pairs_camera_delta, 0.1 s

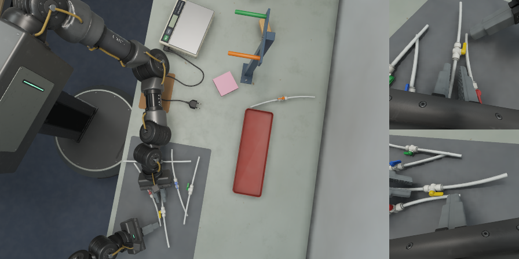R -147 355 1121, 71 -15 69, 30 95 -9, 0. L -125 257 1131, 15 82 56, -99 12 9, 14. Base. Camera 1175, 1 -10 -99

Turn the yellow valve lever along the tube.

R: position x=+2 y=-1 z=+4 grip=+1 | L: position x=+0 y=+3 z=+5 | base forward=+0 left=+0 turn_left=+0.0
